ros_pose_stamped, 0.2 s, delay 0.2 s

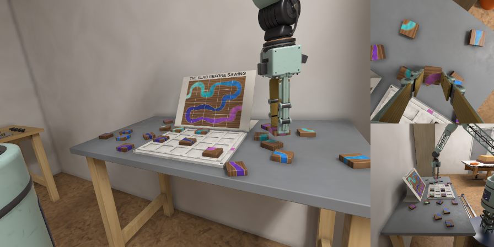R 702 -431 906, 1 -2 -100, -90 -44 0, 50. Base. Camera 20 -489 1102, 82 52 -25, 51 -86 -11
pose: {position: {x: 0.7025, y: -0.4314, z: 0.9064}, orientation: {x: 0.850, y: -0.527, z: 0.010, w: 0.005}}
gripper: {position: 0.0505}
base: {forward: 0.0000, left: 0.0000, turn_left: 0.000}

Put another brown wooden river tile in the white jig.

pose: {position: {x: 0.6647, y: -0.3475, z: 0.9074}, orientation: {x: 0.948, y: -0.319, z: -0.001, w: 0.001}}
gripper: {position: 0.0410}
